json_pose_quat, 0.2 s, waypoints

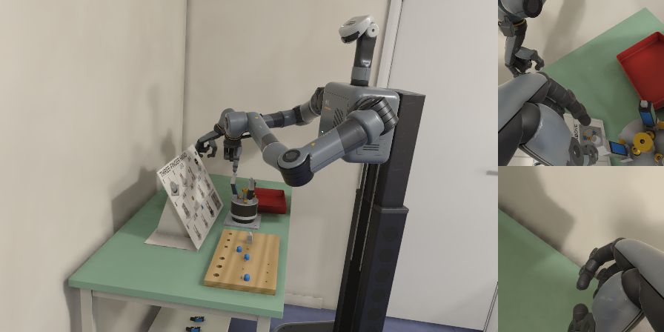R 527 -479 169, -1 0 -100, 94 -33 -1, 7, tips 17 30 107, 25 63 109, 6 44 75, -13 40 67. L 440 -164 225, -2 2 -100, 4 100 2, 13, tips 17 -26 124, 25 -67 125, 6 -44 75, -13 -40 67. Base. Camera 692 1313 679, -20 -94 -29, -98 18 8
{"right": {"position": [0.527, -0.479, 0.169], "rotation": [0.004, -0.817, -0.577, 0.004], "gripper": 0.007, "thumb": [0.017, 0.030, 0.107], "index": [0.025, 0.063, 0.109], "middle": [0.006, 0.044, 0.075], "ring": [-0.013, 0.040, 0.067]}, "left": {"position": [0.440, -0.164, 0.225], "rotation": [0.010, -0.021, -1.000, -0.010], "gripper": 0.013, "thumb": [0.017, -0.026, 0.124], "index": [0.025, -0.067, 0.125], "middle": [0.006, -0.044, 0.075], "ring": [-0.013, -0.040, 0.067]}, "base": [0.000, 0.000, 0.000]}

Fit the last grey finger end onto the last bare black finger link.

{"left": {"position": [0.440, -0.165, 0.229], "gripper": 0.015, "thumb": [0.017, -0.024, 0.124], "index": [0.025, -0.069, 0.125]}}
